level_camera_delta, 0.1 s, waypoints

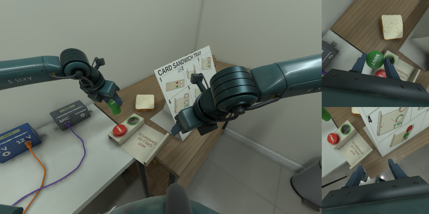R 77 302 263, -20 90 39, 89 0 45, 72. L -193 314 410, 13 90 42, 96 0 -30, 50. Base. Head 6 40. Camera 445, 0 64 77, 100 0 0

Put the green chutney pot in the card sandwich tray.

R573494507499524499500 L563521484500501500497 B500500500 E499503
